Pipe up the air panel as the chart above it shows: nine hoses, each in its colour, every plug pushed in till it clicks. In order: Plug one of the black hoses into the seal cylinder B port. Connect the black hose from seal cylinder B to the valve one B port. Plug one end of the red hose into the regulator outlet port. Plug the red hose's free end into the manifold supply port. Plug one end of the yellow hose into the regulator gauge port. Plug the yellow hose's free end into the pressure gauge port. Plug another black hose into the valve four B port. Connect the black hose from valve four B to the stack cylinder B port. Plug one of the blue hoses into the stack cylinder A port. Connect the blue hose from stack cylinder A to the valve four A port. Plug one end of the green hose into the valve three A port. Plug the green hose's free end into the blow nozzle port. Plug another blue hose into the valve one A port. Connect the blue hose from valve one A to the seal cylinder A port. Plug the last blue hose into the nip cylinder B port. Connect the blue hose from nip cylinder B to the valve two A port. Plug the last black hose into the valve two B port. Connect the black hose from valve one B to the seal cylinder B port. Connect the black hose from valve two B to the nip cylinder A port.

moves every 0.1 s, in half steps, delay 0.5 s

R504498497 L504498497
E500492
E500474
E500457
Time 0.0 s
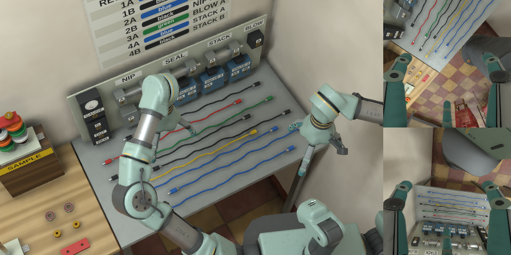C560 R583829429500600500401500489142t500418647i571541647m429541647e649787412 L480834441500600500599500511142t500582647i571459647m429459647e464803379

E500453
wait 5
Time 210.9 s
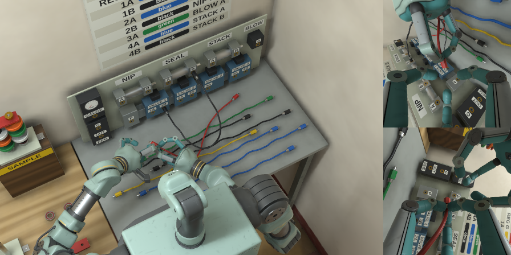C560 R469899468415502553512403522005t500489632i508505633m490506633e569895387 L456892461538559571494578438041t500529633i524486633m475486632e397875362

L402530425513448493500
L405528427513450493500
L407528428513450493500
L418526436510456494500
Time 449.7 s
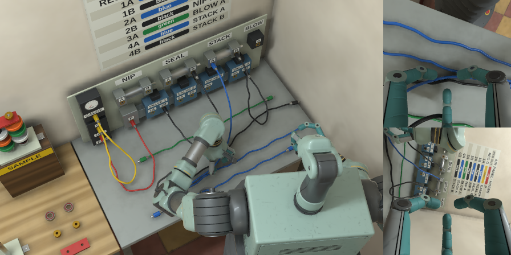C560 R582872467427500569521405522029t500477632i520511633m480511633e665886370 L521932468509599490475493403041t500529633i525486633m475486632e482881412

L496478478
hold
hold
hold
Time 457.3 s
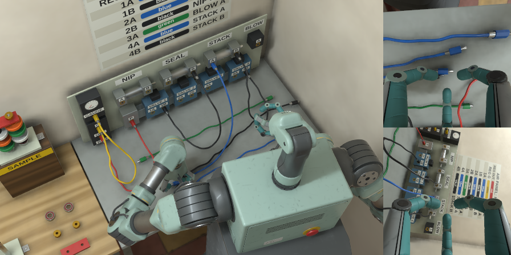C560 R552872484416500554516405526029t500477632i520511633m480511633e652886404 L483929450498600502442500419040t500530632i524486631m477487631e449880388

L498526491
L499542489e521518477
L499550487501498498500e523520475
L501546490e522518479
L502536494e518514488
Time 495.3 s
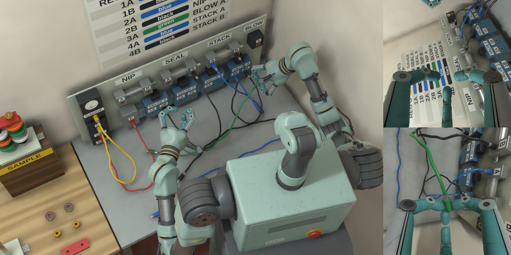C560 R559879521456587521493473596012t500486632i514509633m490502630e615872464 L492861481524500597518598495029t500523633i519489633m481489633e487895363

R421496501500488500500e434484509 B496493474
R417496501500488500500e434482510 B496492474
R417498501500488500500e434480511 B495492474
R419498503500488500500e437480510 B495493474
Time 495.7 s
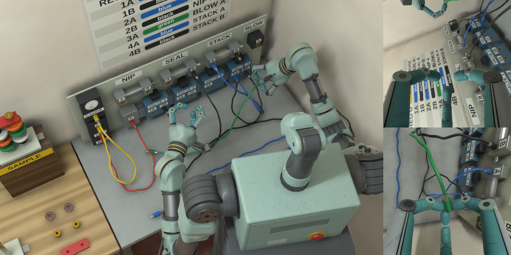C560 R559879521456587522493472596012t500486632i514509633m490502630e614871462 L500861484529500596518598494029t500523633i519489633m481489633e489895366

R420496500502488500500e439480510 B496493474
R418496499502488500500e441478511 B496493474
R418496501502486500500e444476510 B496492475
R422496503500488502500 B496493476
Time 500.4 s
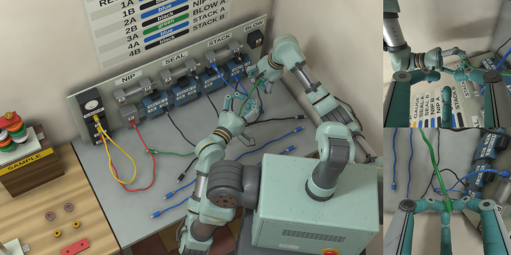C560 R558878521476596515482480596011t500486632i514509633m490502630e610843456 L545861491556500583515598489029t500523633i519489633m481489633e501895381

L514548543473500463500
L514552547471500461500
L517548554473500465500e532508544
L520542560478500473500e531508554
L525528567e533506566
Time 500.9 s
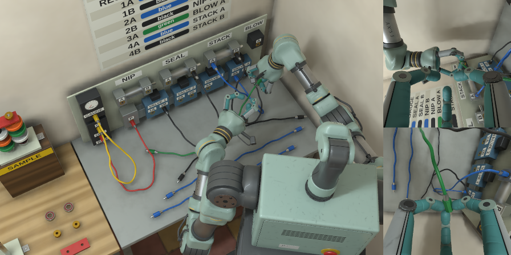C560 R558878521476596515482480596011t500486632i514509633m490502630e610843456 L546864493556501583522596484029t500523633i519489633m481489633e502895382

L529516571493500491500e532502572
L531506565e531500570
L529500555e530498561
L525498537
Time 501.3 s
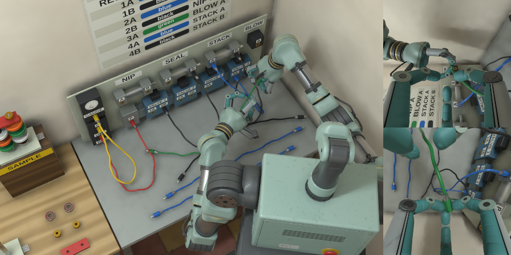C560 R558878521476596515482480596011t500486632i514509633m490502630e610843456 L548873502556502583541586470029t500523633i519489633m481489633e506896386

L517496522
L509496509500500502500
hold
hold
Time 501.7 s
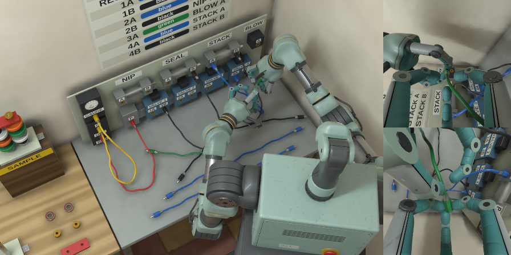C560 R558878521476596515482480596011t500486632i514509633m490502630e610844456 L552876513556502583546582466029t500523633i519489633m481489633e511897397

Lt500495500i496502500m504502500
Lt500494500i495503500m504503500
Lm505503500
Lt500496500i495503500m505503500
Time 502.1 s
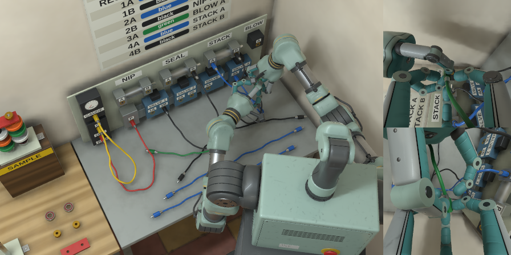C560 R558878521476596515482480596011t500486632i514509633m490502630e610844456 L555876517556503583546582466029t500523633i519489633m481489633e514897402

Lt500497500i495503500m505503500
Lt500497500i495503500m505503500
Lt500496500i495503500m505503500
Lt500496500i499500500m505503500
Lt500495500i500500499m501500500
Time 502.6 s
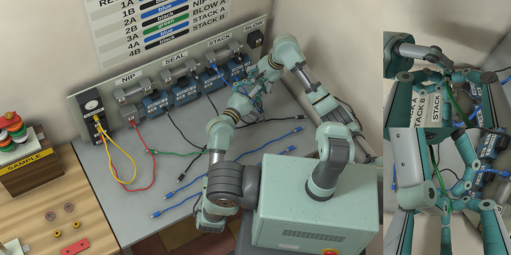C560 R558878521476596515482480596011t500486632i514509633m490502630e610844456 L555876517556503583545582466020t500518633i515491633m484491633e514897402

Lt500496496i490505492m509505492
Lt500492493i484510486m515509486
Lt500491492i482511485m517510484
Li482510486m517509485
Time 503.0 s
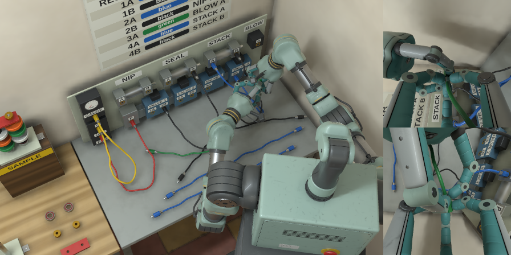C560 R558878521476596515482480596012t500486632i514509633m490502630e610844456 L555876517556503583545582466010t500514633i511494634m489494633e514897402

hold
Li481510485m518509484
hold
Lt500489492i481510484m519509483
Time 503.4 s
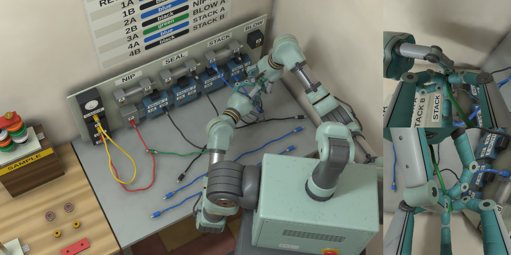C560 R558878521476596515482480596012t500486632i514510633m489503631e610844456 L555876517556503583545582466008t500512632i512493633m490494634e514897402

Li480510484
Li480510483m520510482
Lt500494496i489506493m511505492
Ri485492490m510500495 Lt500501500i499500500m501500500
Rt500507495i484491488m511499493 Lt500502500i501499500m499499500
Rt500508494i483490487m513499492 Lt500503500i503498500m497498500
Rt500506495i485491489m510500494 Lt500504500i504498500m496498500
Rt500505497i487492492m508501497 Lt500503500m495497500
Li502499499m497498499
Ri487492491
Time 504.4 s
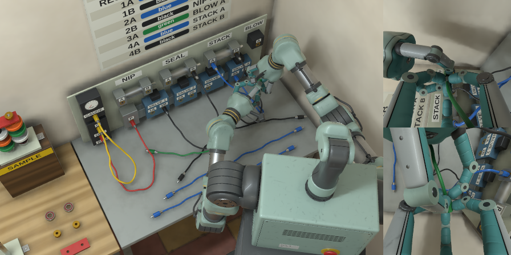C560 R558878521476596515482480596011t500487632i514510633m489503631e610844456 L555876517556503583545582466009t500512632i511494634m490495634e514897402

Rm508501496 Li500500499m500500499
hold
hold
L501496496
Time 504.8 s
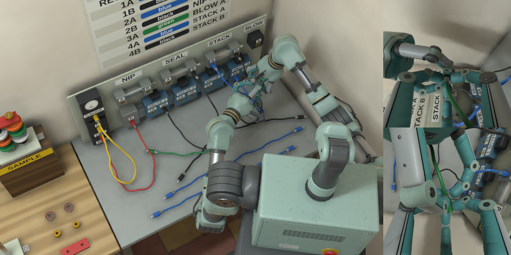C560 R558878521476596515482480596011t500486632i514510633m490503630e610844456 L555876517556503583545582466017t500516632i515492634m486492634e514897402

hold
L501496494
hold
Lt500495500i496502500m505502500
hold
Li496502500m505502500
Lt500496501i495503500m505503500
Lt500496500m504503500
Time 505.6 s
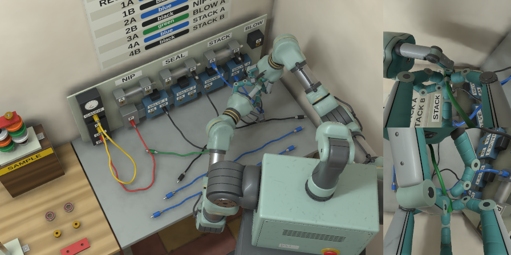C560 R558878521476596515482480596012t500487632i514510634m490503631e610844456 L555876517556503583545582466018t500517632i515491633m485492633e514897402

Lt500501500i495503500m500501500
Lt500497497i496502496m505503496
L502496498t500490493i487507489m514508489
Lt500486491i484509486m517510486
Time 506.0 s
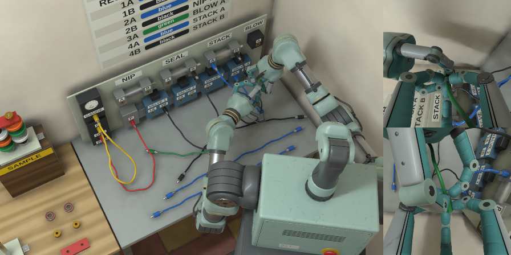C560 R558878521476596515482480596012t500487632i514510634m490503631e610844456 L555876517556503583545582466010t500512632i512493633m489493633e514897402

hold
hold
hold
hold
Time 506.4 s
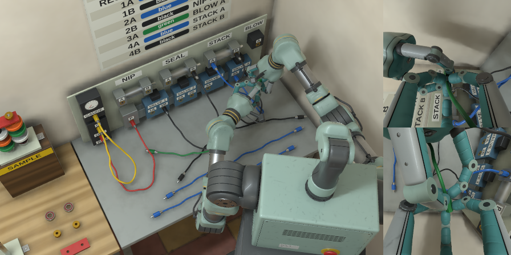C560 R558878521476596515482480596012t500487632i514510634m490503631e610844456 L555876517556503583545582466006t500512633i509495633m490494633e514897401

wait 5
L503496496
hold
hold
hold
Rt500503498i489493493m506500497 Li484510486m517511485
Rt500501499i496497498m502500499
Rt500499500i501500500m499500500 Lt500487490i483510484m518511484
Rt500498500i502501500m498501500 L502496498t500486490
Rt500497500i503502500m497502500
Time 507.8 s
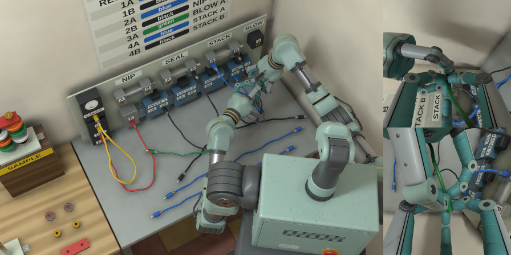C560 R558878521476596515482480596012t500487632i514510634m489503631e610844456 L555876516556503583545582466005t500510633i509495633m491494633e514897401

Rt500496500i503502500m496503500
Rt500487501i510505499m487510501
Rt500487501i508504499m487511502
Rt500491501m491509502
Rt500497500i502501500
hold
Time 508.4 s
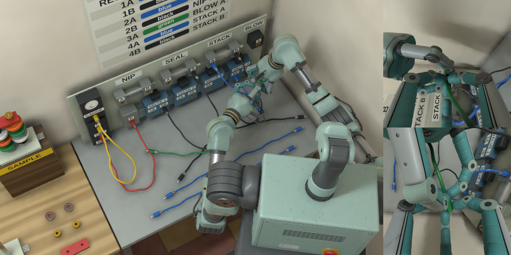C560 R558878521476596515482480596015t500485632i516510634m488503631e610844456 L555876516556503583545582466005t500510633i509495633m491494633e514897401

hold
R503494496i500499500
hold
hold
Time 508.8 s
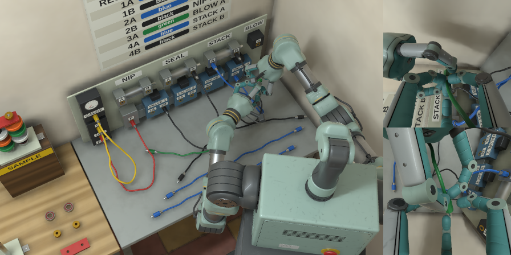C560 R558878521476596515482480596040t500471633i524515633m476513632e610844456 L555876517556503583545582466005t500510633i509494633m491494634e514897401

hold
R503494496
R505486495
R507476493e513484510
R509458491e520474515
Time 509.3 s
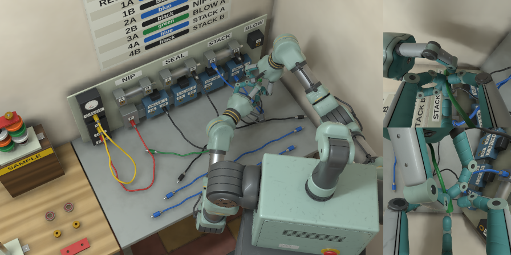C560 R558878521476596515482480596041t500471633i525514633m475514633e610844456 L555876517556503583545582466005t500510633i509494633m491494634e514897401

R509442491500498500500e520466517
R501424492500496500500e505452520 L501498496504500503500
R488412498500494500500e495432523 L501498494509498507500
R472412504500490500500e481414525 L497498492516496512500
R461420507498490500500e470406520 L497496490523492519500
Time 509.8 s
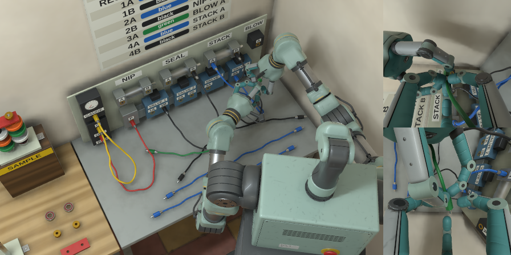C560 R559876520476596515482480596041t500471633i525514633m475514633e611843457 L555876517556503583545582466005t500510633i509494633m491494634e514897401

R459438509498490500500e457420510 L494496489531490524500
R467454508500492500500e460436505 L494496489536490528500
R478472505e470462500 L494496487538490529500
L494496487538490531500
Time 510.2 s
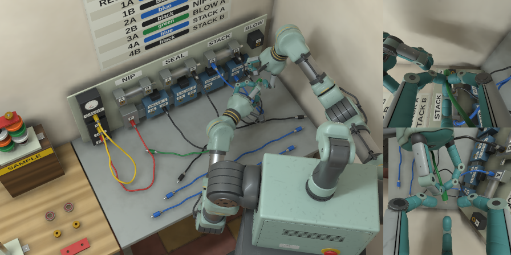C560 R558865520476596515480480596041t500471633i525514633m475514633e613837460 L555876516556502583544584469005t500510633i509494633m491494634e513897401

L496496486540488531500
L494496487540488531500
L494498489540488531500
L491498489538488531500
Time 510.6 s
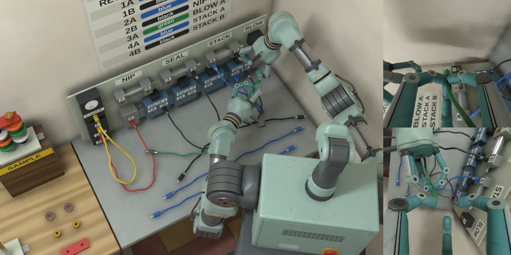C560 R552855522475596513475481595041t500471633i525514633m475514633e608824462 L553876515552495585534593485005t500510633i509494633m491494634e512897398

L490498487538488531500
L490498487540488531500
L492496487540490531500
L494496487540490529500
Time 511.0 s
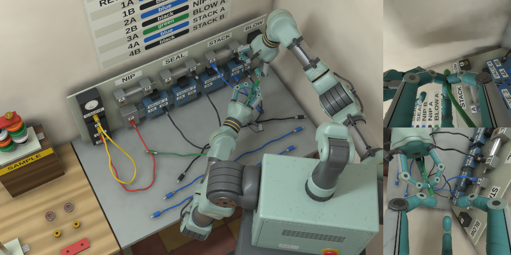C560 R551854523475596513474480595041t500471633i525514633m475514633e606822462 L552875513548485586518598508005t500510633i509494633m491494634e503896396

L492498489535488522500
L489502491530488512500
R503498494 L483508496522486495500
L480514501515486480500t500488491i484510486m517510485
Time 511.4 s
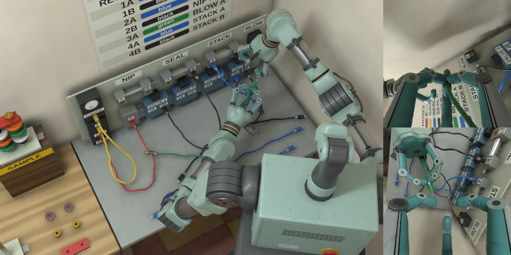C560 R551854523475596513474480595041t500471633i525514633m475514633e606822462 L551875512546474585499596529005t500510633i509494633m491494634e486890402

L478520503510486466500
L476522505507484459500
R503496496 L475524507506484453500
L475524507504484451500
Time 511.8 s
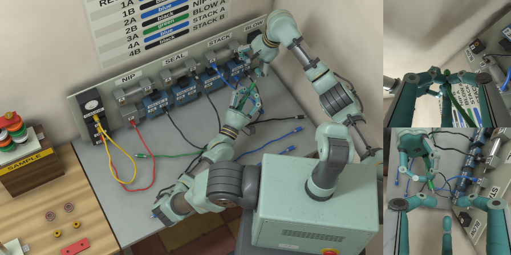C560 R551854523475596513474480595041t500471633i525514633m475514633e606822462 L549875511544464582486588546005t500510633i509494633m491494634e482887405

L475524507504484451500
L475524507504486451500
L475524507504484451500
L473524508504484451500
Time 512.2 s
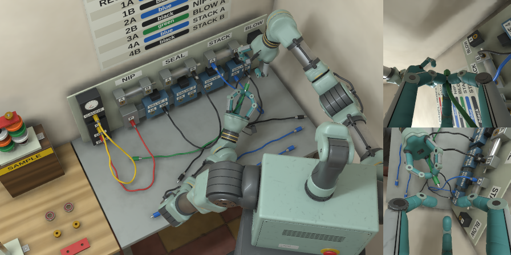C560 R551855522475596513474480595041t500471633i525514633m475514633e606822462 L544878511530452583497586551005t500510633i509494633m491494634e487889406

L475524507504484451500
L475522507504486451500e562504524
L475522509504486451500e560500528
L473522510504484451500e558498527
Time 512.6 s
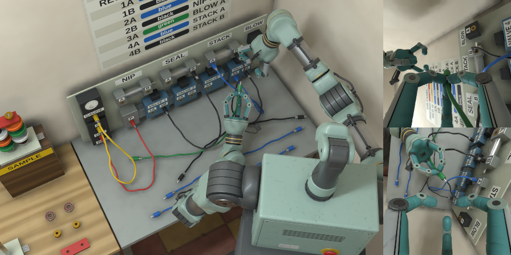C560 R551854522475596513474480595041t500471633i525514633m475514633e606822462 L539883513509445583516583553005t500510633i509494633m491494634e497893407

L475530507500484454500
L476536505496486454500
L478548503488488457500
L480560503481492460500
